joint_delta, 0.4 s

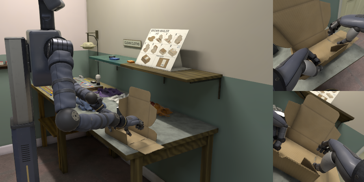R joints -9 42 -32 108 -8 -15 51, 450 -172 71, 38 30 -87, 85 27 46, 46, tips 13 17 124, 21 78 125, 4 78 125, -12 78 121, -28 80 109. L joints 25 23 -81 107 -4 -65 97, 363 -57 47, -6 -40 -91, -100 -2 7, 0, tips 16 -39 124, 19 -52 124, 5 -50 124, -12 -47 121, -28 -50 110. Torso joints 790. Base. Camera -126 -1492 651, 40 89 -24, 91 -41 0

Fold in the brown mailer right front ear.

R463512522583484468485501t505499500i500500499m500500500r500500500 L498497498487505505499500t504466482i501516492m500509496r500504498l500499500 B500500500
